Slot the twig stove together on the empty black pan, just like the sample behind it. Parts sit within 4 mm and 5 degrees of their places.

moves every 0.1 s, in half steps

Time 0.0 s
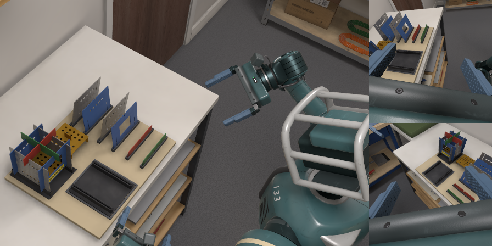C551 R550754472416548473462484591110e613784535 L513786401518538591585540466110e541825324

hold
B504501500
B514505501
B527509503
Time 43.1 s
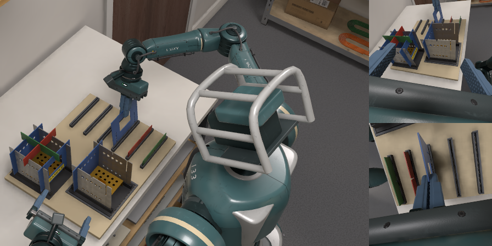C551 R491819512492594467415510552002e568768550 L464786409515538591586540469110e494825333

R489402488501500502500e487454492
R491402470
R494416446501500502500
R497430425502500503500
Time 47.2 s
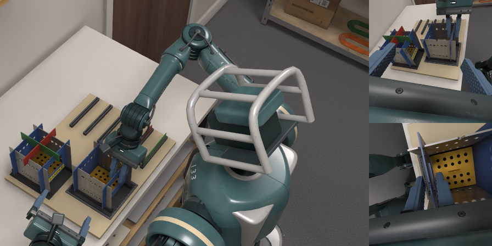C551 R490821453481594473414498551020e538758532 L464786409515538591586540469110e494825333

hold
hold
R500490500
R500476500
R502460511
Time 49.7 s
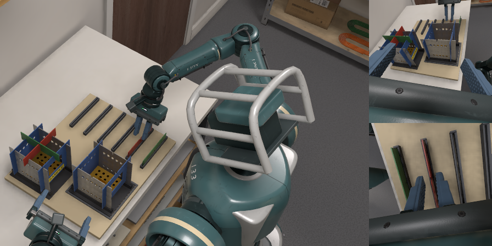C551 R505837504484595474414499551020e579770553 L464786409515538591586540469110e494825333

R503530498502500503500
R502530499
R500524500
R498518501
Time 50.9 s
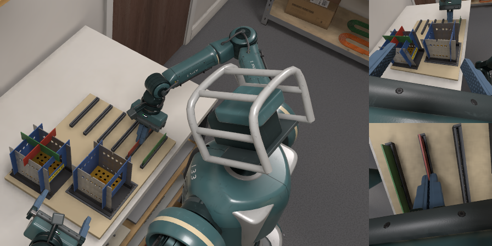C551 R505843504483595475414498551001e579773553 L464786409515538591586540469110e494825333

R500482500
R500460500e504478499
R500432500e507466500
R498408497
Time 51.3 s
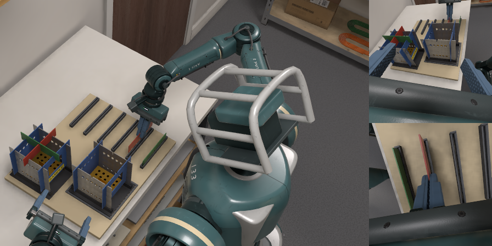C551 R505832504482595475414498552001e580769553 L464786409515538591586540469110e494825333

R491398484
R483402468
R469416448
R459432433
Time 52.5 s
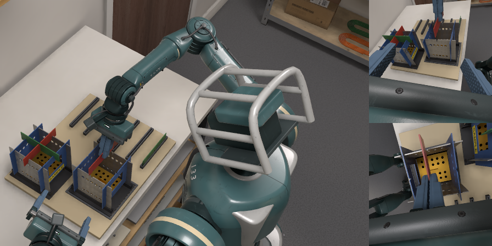C551 R480805460483595475414498551001e540751531 L464786409515538591586540469110e494825333

R495518496e493508497
R499506498
hold
hold
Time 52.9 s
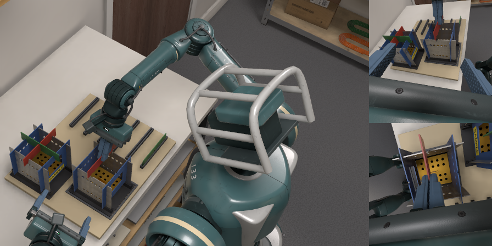C551 R479807459482595474414498552001e539752531 L464786409515538591586540469110e495824333

R501508502
R500516500
R500520500
R500520500
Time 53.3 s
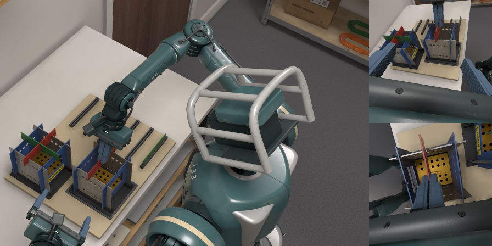C551 R479810460482595474414498552001e538753531 L464786409515538591586540469110e495824333

R500522500
R500522500
R500518500
R500514500
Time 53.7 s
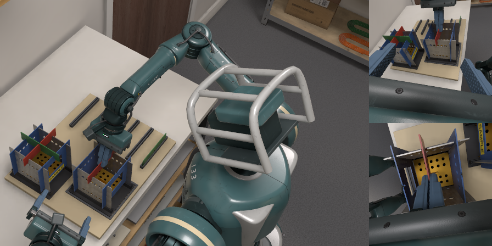C551 R479814460482595474414498552001e538755531 L464786409515538591586540469110e495824333

hold
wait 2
R500506500500500500519
hold
hold
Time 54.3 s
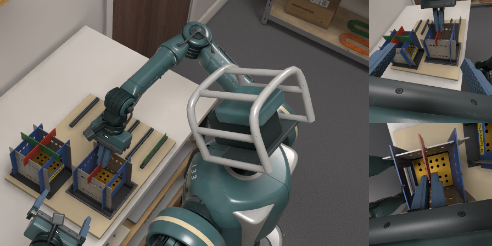C551 R479815460482595475414498551010e538756531 L464786409515538591586540469110e495824333

hold
R502498499
hold
R500492500
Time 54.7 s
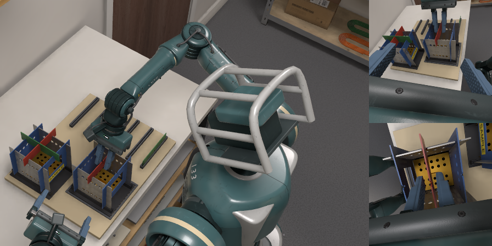C551 R479815459482595474414498551020e538756531 L464786409515538591586540469110e495824333

R498478501
R507464510
R524452525
R542458544499500498500
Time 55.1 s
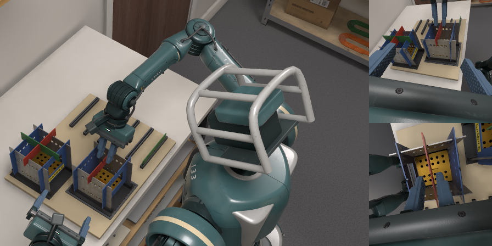C551 R482808462482595474414498552020e541753533 L464786409515538591586540469110e495824333

R557480563
R566500571501500497500e582500553
R568508572
R567512570501500497500
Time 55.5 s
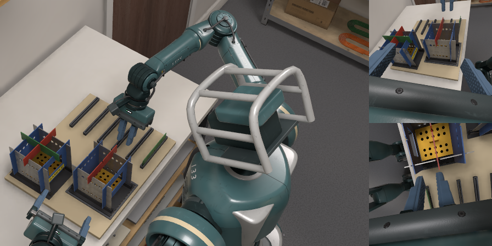C551 R495806477483595474414499552020e558753544 L464786409515538591586540469110e494825333

R568520572
R566528569501500497500
R563536564
R557550558501500497500
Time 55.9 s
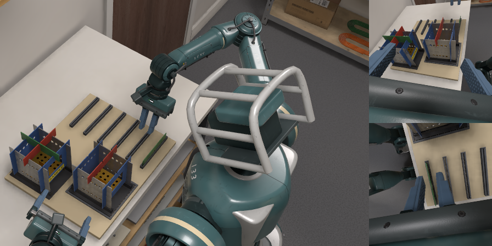C551 R510812492484595474414500552020e579760552 L464786409515538591586540469110e494825333

R551564553501500497500
R540574541e554530504
R527582525e533524502
R515572514e516524501
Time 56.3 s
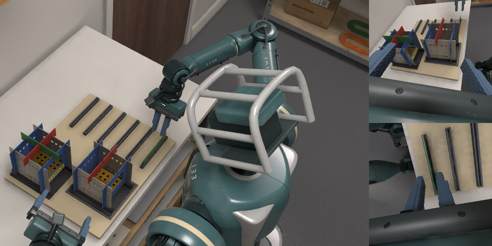C551 R519828501485595474414501552020e591767553 L464786409515538591586540469110e494825333

R507550507
R502526503
R500510500
hold
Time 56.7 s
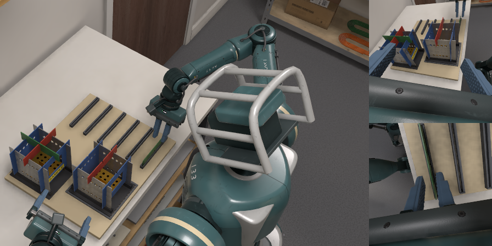C551 R520835502486596474414501552020e592770553 L464786409515538591586540469110e494825333

hold
R500500500
R500506500
R501516497502500503500
R501526497
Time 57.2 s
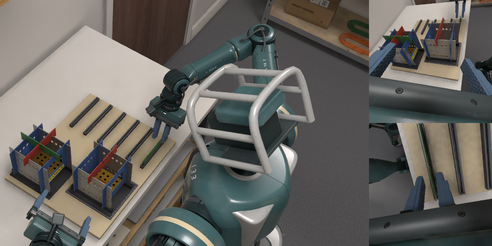C551 R520837502485596475414500552020e592770553 L464786409515538591586540469110e494825333

R502532499501500502500
R500528500
R500520500
R500512500
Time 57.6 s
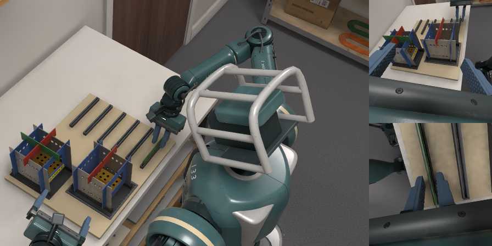C551 R520843502484596476414499552020e591772553 L464786409515538591586540469110e494825333

R500506500
hold
hold
R500500500500500500480
hold
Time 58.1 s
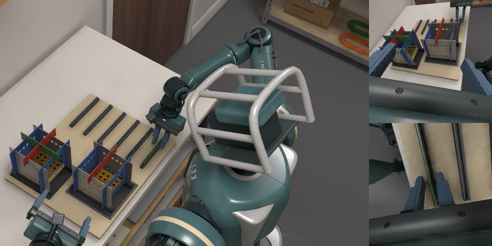C551 R520844502484596476414499552020e591773554 L464786409515538591586540469110e494825333

hold
hold
hold
hold
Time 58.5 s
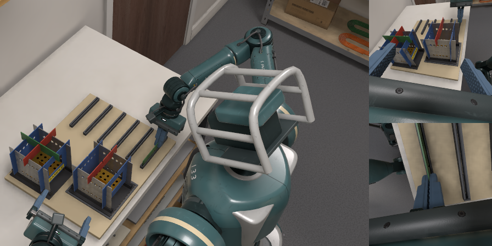C551 R520844502484596476414499552001e591773554 L464786409515538591586540469110e494825333

hold
hold
R500484500
R500464500
R500436500
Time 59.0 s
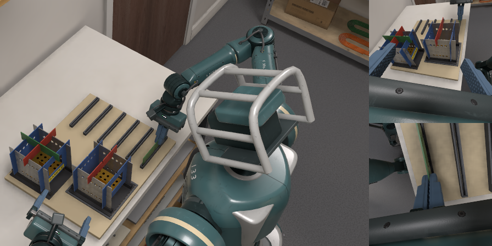C551 R520838502484596476414499552001e592772553 L464786409515538591586540469110e494825333

R500412500
R499402496500502500500e508460497
R494398492500508500500
R486408483500518500500
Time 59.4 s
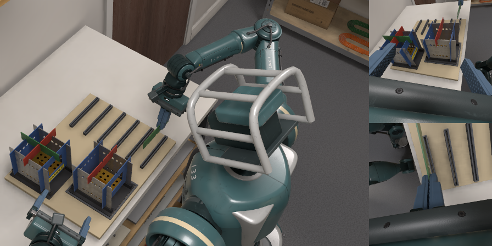C551 R519816501482596477417498556001e594764553 L464786409515538591586540469110e494825333

R476420473500526500500
R472440466499532498500
R471462464499536498500
R468478464500536500500
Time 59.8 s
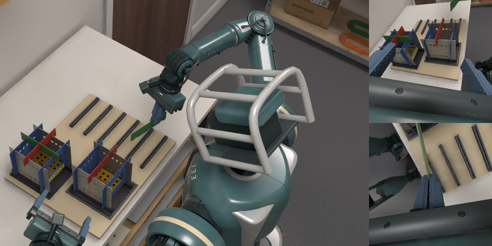C551 R513804493477596481434499575001e585756552 L464786409515538591586540469110e494825333

R468486464498536501500
R471490464498536501500e450470483
R472492466500536500500e450464481
R469492465500538500500
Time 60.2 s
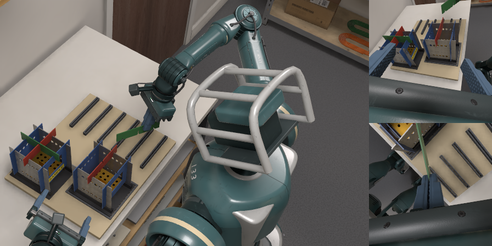C551 R506802485473595488457499590001e573749548 L464786409515538591586540469110e494824333

R469492465500538500500
R472494466500536500500
R471492464501536502500
R471492464498536501500
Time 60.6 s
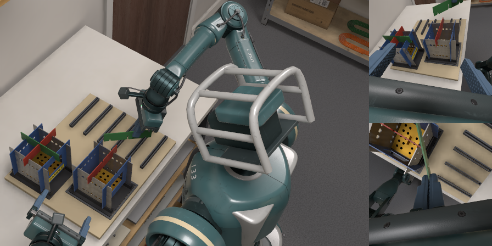C551 R500800477470595496483499599001e561743542 L464786409515538591586540469110e494825333

R471492464498536501500
R472492466500536500500
R472492466500536500500
R472494466500536500500
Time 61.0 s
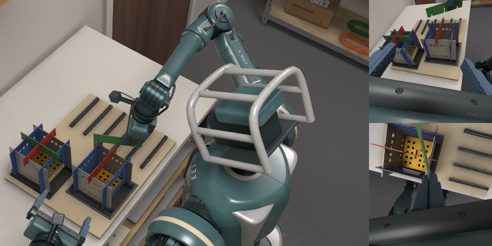C551 R493799469470595504511499599001e550737532 L464786409515538591586540469110e494825333

R471492464499538503500
R474492465499536503500e463472446
R474494465500536500500
R474500465500536500500
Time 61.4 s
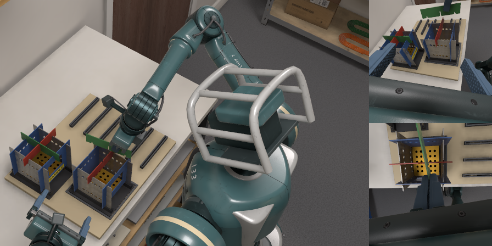C551 R487797461471595512539500592001e541732520 L464786409515538591586540469110e494824333

R475510466500534500500
R483522478500522500500
R492528491498510501500
R499518498
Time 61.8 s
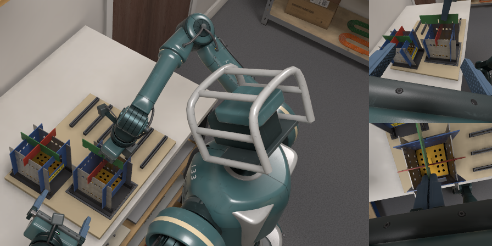C551 R484802457473595516552500586001e535732513 L464786409515538591586540469110e494824333

R500506500500500500500
hold
hold
R500508500
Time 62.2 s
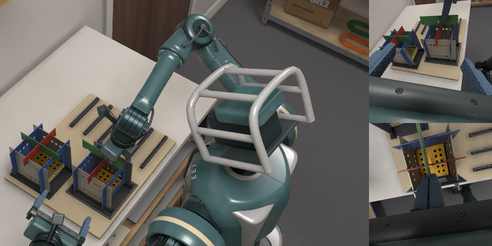C551 R484803457473595516552500586001e534732512 L464786409515538591586540469110e494824333

R498514501
R498518501
R500522500
R503526501
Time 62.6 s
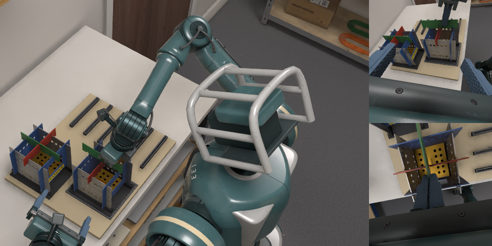C551 R484807457473595516552500586001e533734512 L464786409515538591586540469110e495824333

R501530502
R500528500
R500526500
R500520500
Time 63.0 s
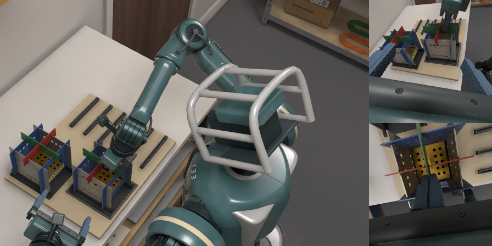C551 R484813458473595516551500586001e531737512 L464786409515538591586540469110e495824333

R500514500
hold
R500504500
hold
hold
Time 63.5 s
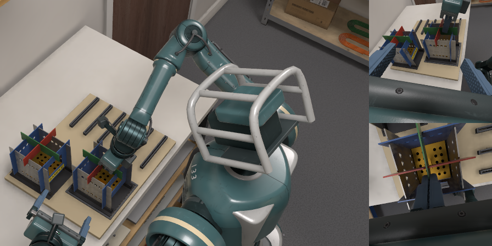C551 R484814457473595516551500586001e531737512 L464786409515538591586540469110e495824333

R500504500500500500519
hold
hold
hold
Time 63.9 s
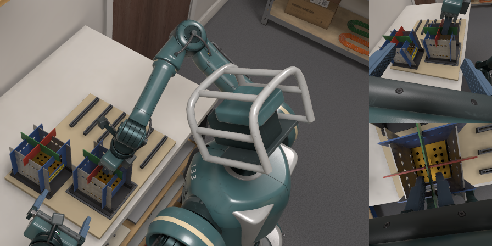C551 R484815457473595516551500586020e531738512 L464786409515538591586540469110e495825333

R501496502
R500486500
R500472500
R502448503
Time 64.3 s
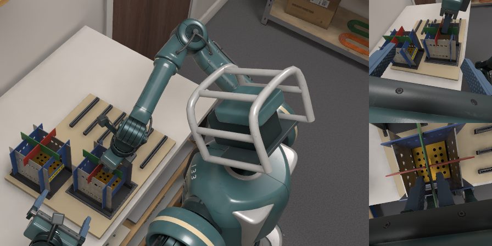C551 R484812457473595516551500586020e532736512 L464786409515538591586540469110e494824333

R509430513500500500540
R527432532500500500540
R545444552500500500540
R552454559500500500540e569478552
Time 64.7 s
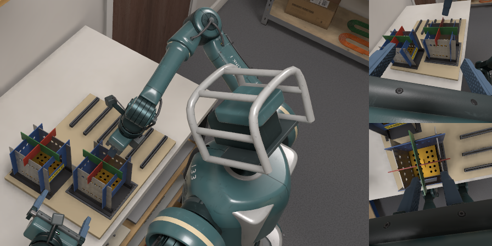C551 R490797464473595516551501586040e541731520 L464786409515538591586540469110e495825333

R547462555
R534472540
R522484526
R511492512
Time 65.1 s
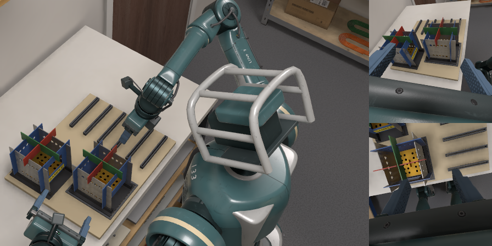C551 R498791473473595516551501586071e553729528 L464786409515538591586540469110e494825333

hold
hold
hold
hold
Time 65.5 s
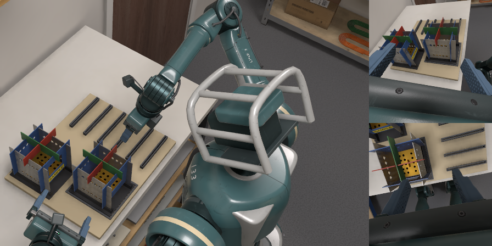C551 R498791474473595516551500586071e553728528 L464786409515538591586540469110e494825333

hold
hold
hold
hold
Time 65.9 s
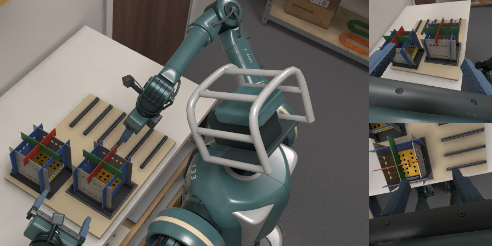C551 R498791474473595516552500586071e553728528 L464786409515538591586540469110e494825333

hold
hold
hold
hold
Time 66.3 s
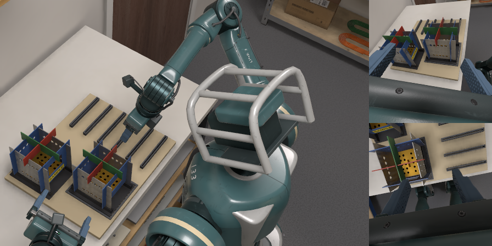C551 R498791474473595516552500586071e553728528 L464786409515538591586540469110e494825333

done
